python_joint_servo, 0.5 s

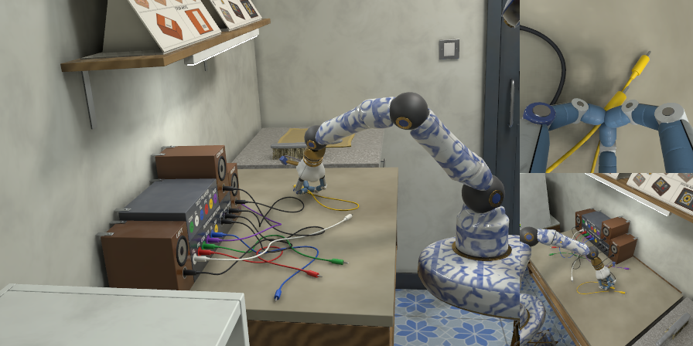R joints -41 37 -58 97 9 39 106, 603 -118 22, 30 -45 -84, -50 -83 27, 1, tips 0 -10 132, 6 3 129, -7 6 132. Torso joints 380. Base. Camera 51 1666 687, 35 -89 -30, -93 -34 -8
arm.servo_j([-0.709, 0.639, -1.015, 1.699, 0.150, 0.673, 1.850])
arm.gripper.move(0.001)
arm.move_thumb(0.000, -0.010, 0.132)
arm.move_index(0.006, 0.003, 0.129)
arm.move_middle(-0.007, 0.006, 0.132)
torso.move(0.380)
base.move(0.000, 0.000, 0.000)

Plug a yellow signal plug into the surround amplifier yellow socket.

arm.servo_j([-0.728, 0.593, -1.053, 1.635, 0.120, 0.771, 1.842])
arm.gripper.move(0.000)
arm.move_thumb(0.000, -0.001, 0.127)
arm.move_index(-0.002, -0.001, 0.125)
arm.move_middle(0.004, -0.002, 0.123)
